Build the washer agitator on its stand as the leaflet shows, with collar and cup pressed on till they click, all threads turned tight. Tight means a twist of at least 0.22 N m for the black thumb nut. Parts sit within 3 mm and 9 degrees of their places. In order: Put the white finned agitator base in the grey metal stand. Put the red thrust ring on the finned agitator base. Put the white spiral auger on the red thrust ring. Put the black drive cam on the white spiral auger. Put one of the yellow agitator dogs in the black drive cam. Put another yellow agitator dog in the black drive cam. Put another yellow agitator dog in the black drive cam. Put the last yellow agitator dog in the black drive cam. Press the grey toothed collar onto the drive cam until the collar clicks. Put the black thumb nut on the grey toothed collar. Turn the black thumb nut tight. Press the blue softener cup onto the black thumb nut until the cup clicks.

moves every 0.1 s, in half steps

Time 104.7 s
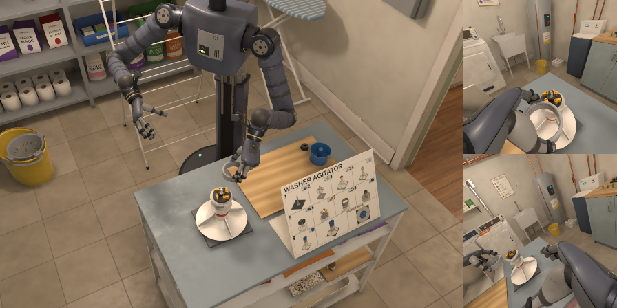C547 R434791557584547473470500405096t515488623i521606624m504606625r487607622l472604602e373794665 L508805510450586494488500599075t515499625i524408625m506408625r490459557l478458551e565813595

L460422420498506500500
L460444420500506500500
L463476424500506502500r500498499
L475526448498506502500
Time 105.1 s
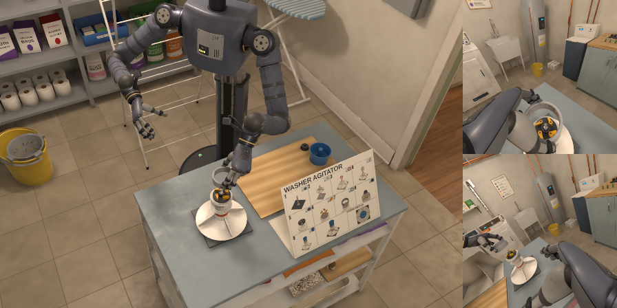C547 R434791557584547473470500405096t515488623i521606624m504606625r487607622l472604602e373794665 L499796494449586497493499600075t515499625i524408625m506408625r490457556l478458551e556804575

L489564476
L497566495
L500546500
L498524500
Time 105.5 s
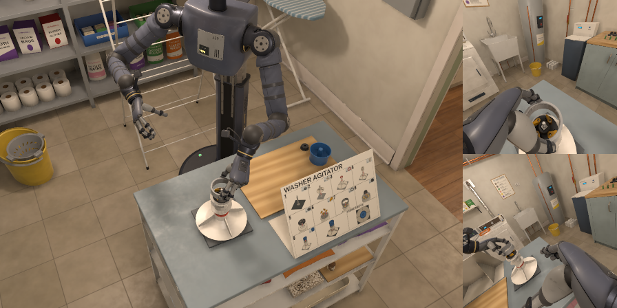C547 R434791557584547473470500405096t515488623i521606624m504606625r487607622l472604602e373794665 L498808492449586497494500600075t515499625i524408625m506408625r490457556l478458551e555807579

L498508500
hold
hold
hold
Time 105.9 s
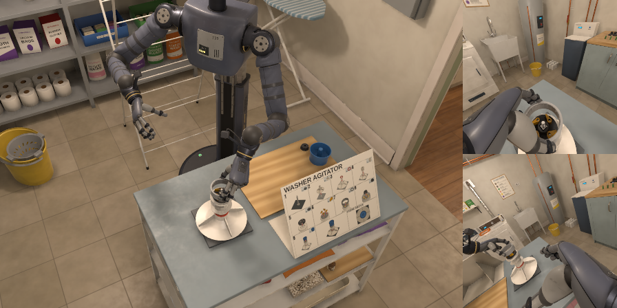C547 R434791557584547473470500405096t515488623i521606624m504606625r487607622l472604602e373794665 L498808492449586497494500600075t515499625i524408625m506408625r490457556l478458551e555807579

hold
L498512502499500496500
L499522504501502494500
L499526504
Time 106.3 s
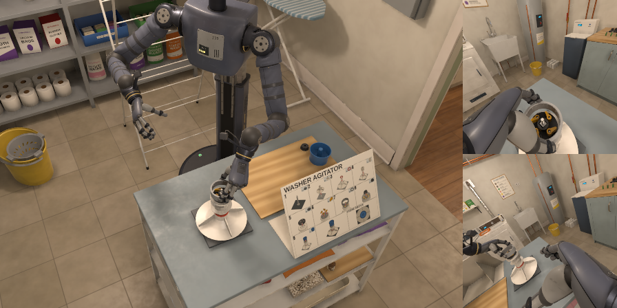C547 R434791557584547473470500405096t515488623i521606624m504606625r487607622l472604602e373794665 L498811493452587497494500600075t515499625i524408625m506408625r490457556l478458551e555808580

L500524502
L500524502
L500524500
L500526500
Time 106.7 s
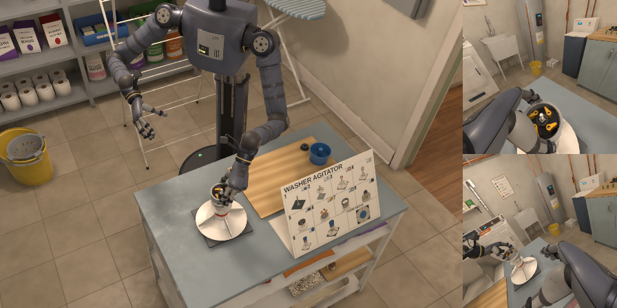C547 R434791557584547473470500405096t515488623i521606624m504606625r487607622l472604602e373794665 L498816493451587497494501600076t516499625i524409625m506408625r490457556l478458551e556809582

L500528502
L500536502t500457494m500522497
L498542500
L498542500t500456494i498523499m499521497
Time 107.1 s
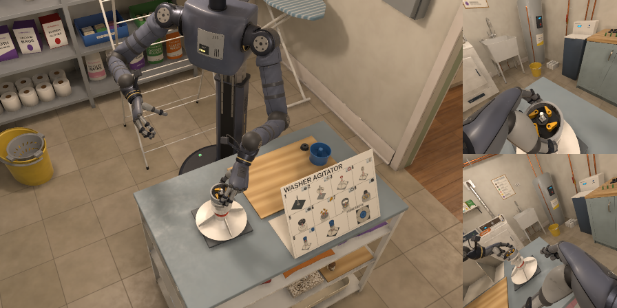C547 R434791558584547473470500405096t515488623i521606624m504606625r487607622l472604602e373794665 L498817493450587495494502600075t518499625i525408625m507409625r490457556l478458551e556810583

L498538500
L498530500
L498520500
L498510500
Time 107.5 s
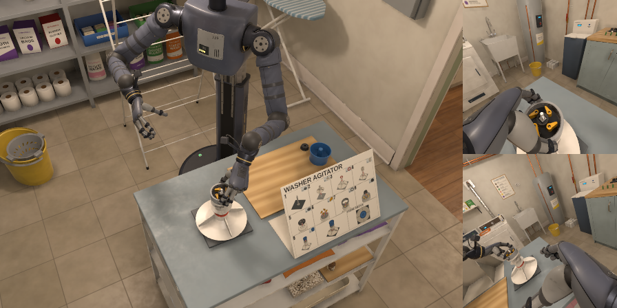C547 R434791558584547473470500405096t515488623i521606624m504606625r487607622l472604602e373794665 L498816493451587496495501600075t519499625i525408625m507408625r490457556l478458551e556810583

L498500500
L498492500
L498488500
L500488502t503456494
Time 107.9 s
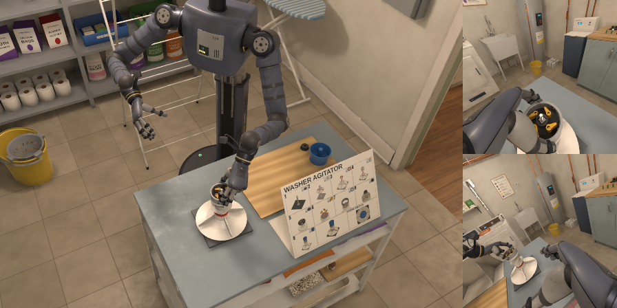C547 R434791557584547473470500405096t515488623i521606624m504606625r487607622l472604602e373794665 L498815493452587497494500600075t516499625i525408625m506408625r490457556l478458551e555809582

hold
hold
hold
L500504500t503466497i498517500m500516498
L500508500t501489501i499506501m500506500
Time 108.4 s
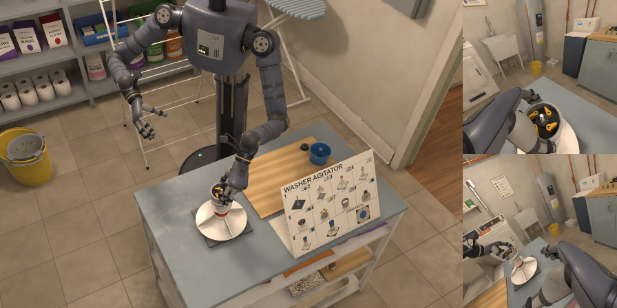C547 R434791557584547473470500405096t515488623i521606624m504606625r487607622l472604602e373794665 L498815493452587497494500600076t516499625i524408625m506408625r490457556l478458551e556809582

Lt500501500i500499500m500499500
L500496502t500502500i500498500m500498500
L500476502500498500500t500502500i500497500m500497500
L505456505500496498500t500493501i499504501m500504500r500503510l501502509
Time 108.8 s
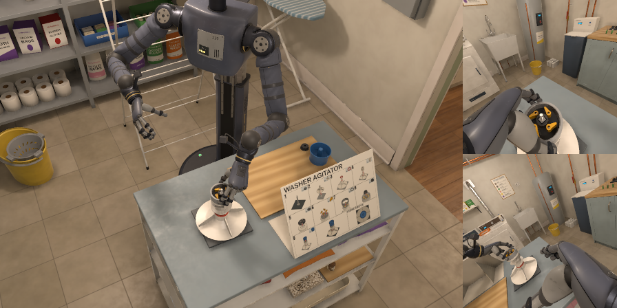C547 R434791557584547473470500405096t515488623i521606624m504606625r487607622l472604602e373794665 L498814493451587497494500600082t516502624i524405625m506405625r490457556l478458551e555809582

L529452523501486496500t500476500i499513500m500513499r500503508l501502507
L556464544504474491500t501461496i498521500m500520498r500501503l500501503
L579494562506462489500t502460492i499521498m500520497r500500497l500500498
L596522571507456486500t499510500i501499500m500502501r500500503l500501503
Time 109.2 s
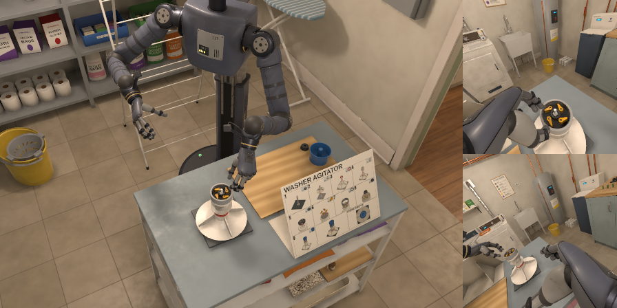C547 R434791557584547473470500405096t515488623i521606624m504606625r487607622l472604602e373794665 L509807501458590490476499597026t517466622i522426625m506424623r490459561l479460556e560810585

L599536578509454486500t498516502i501498500m500498502
L599538578509454486500t498520503i501496500r500500502l500500502e545518573
L597538581509454486500t500505500r500500501l500499501e543514575
L596536585509456486500r500500501
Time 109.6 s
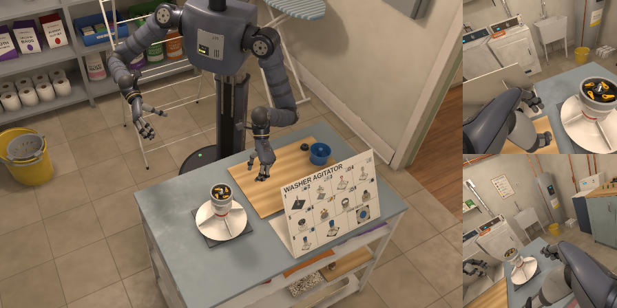C547 R434791557584547473470500405096t515488623i521606624m504606625r487607622l472604602e373794665 L528814515469594484448498585045t515483624i524423625m506422625r490459565l479461559e570814601

L593536588510458488500
L591536590510458488500
L586534595512460489500e526504589
L583532600513462491500e522498591
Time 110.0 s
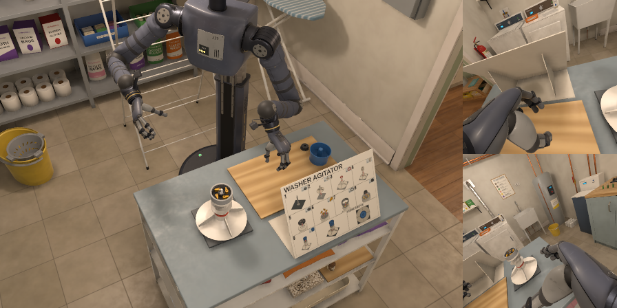C547 R434791557584547473470500405096t515488623i521606624m504606625r487607622l472604602e373794665 L551822536484597482422498562045t515483624i524423625m506422625r490460566l478461560e575816620

L579532603511462492500e517494598
L576532605511464494500e510490604
L574530608513466495500e503482607
L572530608513466495500e497476611
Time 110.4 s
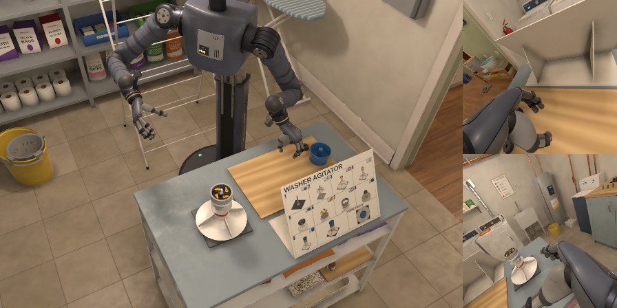C547 R434791557584547473470500405096t515488623i521606624m504606625r487607622l472604602e373794665 L568828559492599487408498539045t515483624i524423625m506422625r490459566l478461560e578814642

L572530608511466494500e493470611
L572530608511466494500e493462607
L572528608511466496500e510444600
L569532603511468496500e503442589
